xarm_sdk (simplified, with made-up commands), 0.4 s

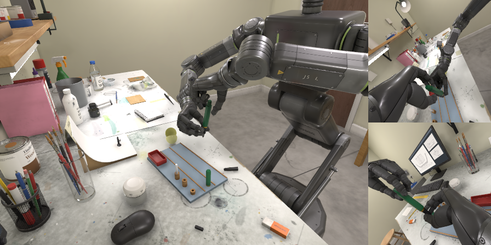R 507 -7 142, -8 97 -22, 100 9 3, 6, tips 15 35 125, 23 57 125, 6 56 125, -10 43 56, -22 42 51. L 509 21 230, -3 -22 -97, -18 96 -21, 26, tips 15 -26 125, 24 -67 126, 7 -68 126, -10 -40 66, -22 -39 60. Base. Camera 898 478 511, -48 -73 -48, -82 57 -4
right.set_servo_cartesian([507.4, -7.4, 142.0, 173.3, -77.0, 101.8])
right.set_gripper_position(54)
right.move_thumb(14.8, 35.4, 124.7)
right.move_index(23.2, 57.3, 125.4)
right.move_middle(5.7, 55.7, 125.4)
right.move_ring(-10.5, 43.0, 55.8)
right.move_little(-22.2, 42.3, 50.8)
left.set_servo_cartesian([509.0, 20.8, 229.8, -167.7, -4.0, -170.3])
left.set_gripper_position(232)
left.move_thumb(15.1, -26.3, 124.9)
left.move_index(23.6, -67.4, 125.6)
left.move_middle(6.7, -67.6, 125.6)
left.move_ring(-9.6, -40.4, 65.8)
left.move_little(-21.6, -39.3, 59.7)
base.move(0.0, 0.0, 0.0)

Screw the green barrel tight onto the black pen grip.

right.set_servo_cartesian([507.3, -7.8, 141.5, 173.6, -77.0, 101.5])
right.set_gripper_position(0)
right.move_thumb(15.3, 51.5, 119.4)
right.move_index(22.0, 50.5, 122.4)
right.move_middle(5.2, 47.6, 121.8)
right.move_ring(-10.7, 43.2, 55.6)
right.move_little(-21.8, 42.3, 50.6)
left.set_servo_cartesian([507.6, 20.6, 230.8, -171.9, -10.9, -134.5])
left.set_gripper_position(236)
left.move_thumb(15.2, -26.3, 124.9)
left.move_index(24.1, -67.9, 124.9)
left.move_middle(6.7, -68.0, 125.8)
left.move_ring(-9.6, -39.7, 65.5)
left.move_little(-21.4, -39.4, 59.7)
base.move(0.0, 0.1, 0.0)
